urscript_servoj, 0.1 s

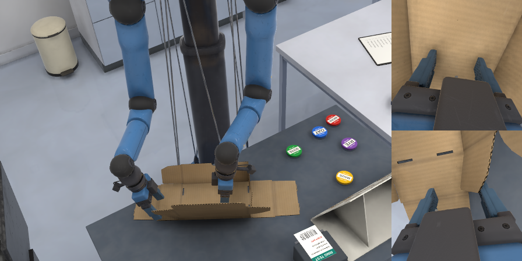R joints 6 6 95 22 -100 -91, 477 -175 47, 3 37 -93, 100 -3 3, 76. L joints -22 3 95 6 -96 -68, 428 51 16, 0 -10 -99, -100 2 0, 70. Torso joints 704. Base. Camera 1525 112 1412, -72 -8 -69, -1 99 -11
servoj([0.1066, 0.1046, 1.6526, 0.3868, -1.7513, -1.5837]) # right
rq_move(50) # right
servoj([-0.3848, 0.0572, 1.6581, 0.0987, -1.6781, -1.1950]) # left
rq_move(65) # left
set_torso([0.704])
set_base([0.000, 0.000, 0.0000])

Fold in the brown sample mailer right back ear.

servoj([-0.0085, 0.0338, 1.7906, 0.2650, -1.7629, -1.4879]) # right
rq_move(131) # right
servoj([-0.3830, 0.0564, 1.6343, 0.1018, -1.6529, -1.1992]) # left
set_torso([0.703])
set_base([0.000, 0.000, -0.0001])
